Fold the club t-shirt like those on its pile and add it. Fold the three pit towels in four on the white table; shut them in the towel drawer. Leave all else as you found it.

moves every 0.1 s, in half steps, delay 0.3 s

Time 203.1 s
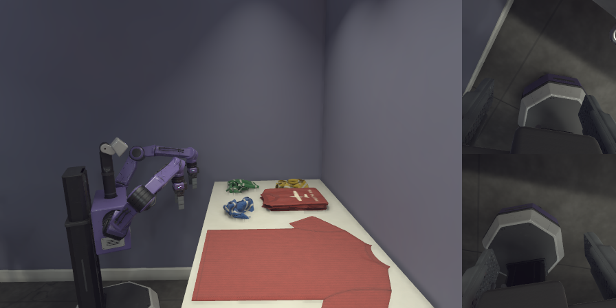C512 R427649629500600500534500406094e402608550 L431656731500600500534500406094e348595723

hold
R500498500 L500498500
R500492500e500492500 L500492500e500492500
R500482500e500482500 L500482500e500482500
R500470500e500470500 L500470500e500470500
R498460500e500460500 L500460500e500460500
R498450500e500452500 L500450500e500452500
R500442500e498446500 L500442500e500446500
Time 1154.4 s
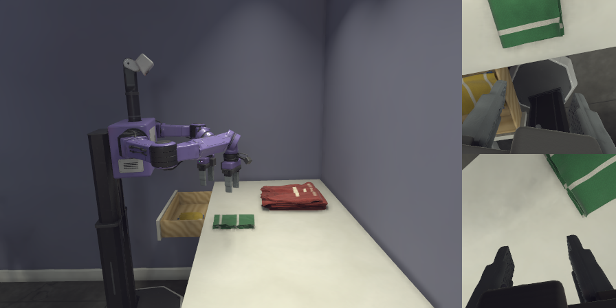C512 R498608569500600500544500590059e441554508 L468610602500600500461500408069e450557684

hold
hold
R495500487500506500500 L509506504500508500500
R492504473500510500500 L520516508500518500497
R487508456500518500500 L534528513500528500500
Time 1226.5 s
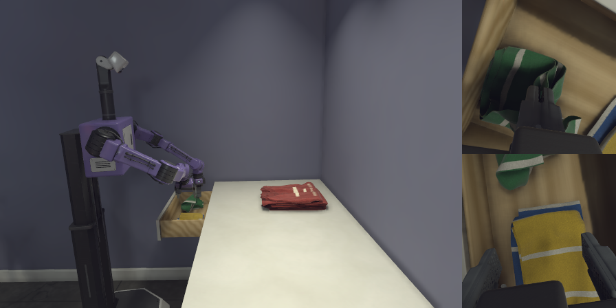C512 R429655680500587550600500498089e425587571 L440676736500600500525500403004e370575746

hold
R501500498
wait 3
R503494485504500499500 L496480499
R505488470506500499500 L493456496500502500500
R506478449510500500500 L492426492500506500500
R507472437510500500500e509494418 L491406488500508500500
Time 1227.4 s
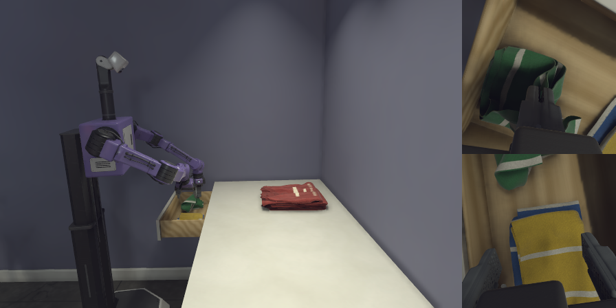C512 R429655680501587550600500498089e425587571 L440676736500600500525500403004e370575746

R508466430512500499500e505494410 L490394486500508502500
R509462432512500499500e501490409 L492390483500508502500
R507460435513500501500e497486410 L496388482500510502500
R506458437515500501500e494486413 L500388482500512500500
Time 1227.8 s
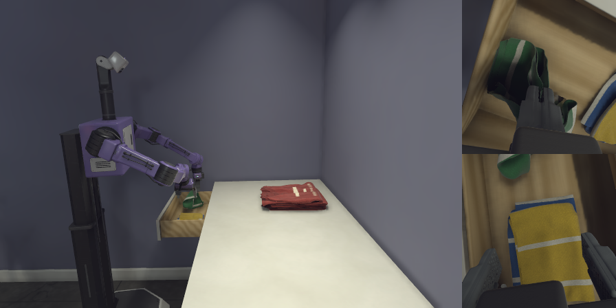C512 R430651672501584554600500498089e427586562 L438664735500600500522500403004e366570749

R506456439516500500500e490484414 L500386482500514500500
R506456441516500500500e484484415 L502386481500516502500
R505452443516500500500 L502386481500516502500
R504452446516500500500 L504388481500516502500
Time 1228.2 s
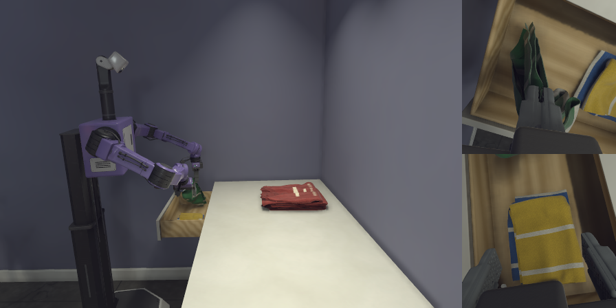C512 R432644661501580561600500498089e427584547 L438645732500600500517500401004e361563752

R504450446516500500500 L503390479500516500500
R505450445516500500500 L505390478500518500500e499484502
R505450445515498501500 L505390476500518500500e504486501
R507450445515498501500 L504390472502522500500e510488500
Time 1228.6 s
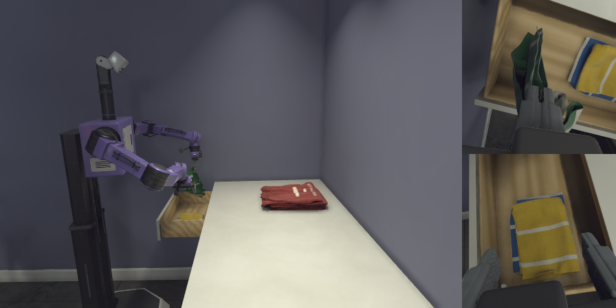C512 R432636651502573568600500498089e424581533 L438626729500600501507501400004e359558753

R508448447515498501500 L505390468504526499500e516486498
R510448448515496503500 L506392466505528497500e522488497
R510448448513496503500 L508394463505530495500
R512450448513496503500 L509396459505530495500
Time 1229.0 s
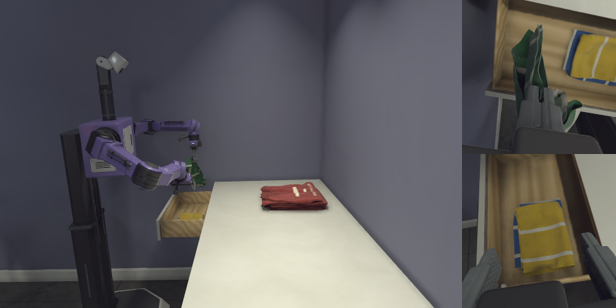C512 R434628642501567574600500498089e420576521 L439607725501600501496501400004e359555753

R512448448513496503500 L510398455507532494500
R515448449513496503500 L509398453507532494500
R513448450513496503500 L510400448506532492500
R511450450513496503500 L510400446506532492500
